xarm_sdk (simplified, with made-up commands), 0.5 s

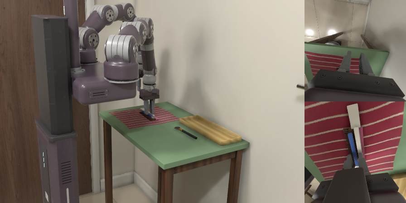R 390 154 34, 1 1 -100, 100 -7 1, 21. L 469 373 98, 1 0 -100, 99 -10 1, 27. Base. Camera -473 -1275 597, 50 81 -29, 85 -52 2
right.set_servo_cartesian([390.2, 154.4, 34.0, 179.6, -0.3, 85.9])
right.set_gripper_position(191)
left.set_servo_cartesian([469.1, 372.9, 98.2, 179.7, -0.1, 84.2])
left.set_gripper_position(244)
base.move(0.0, 0.0, 0.0)

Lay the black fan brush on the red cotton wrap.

right.set_servo_cartesian([395.2, 122.0, 81.6, 179.6, -0.3, 86.4])
left.set_servo_cartesian([469.0, 372.9, 98.3, 179.7, -0.2, 84.2])
base.move(-0.2, 0.0, 0.0)
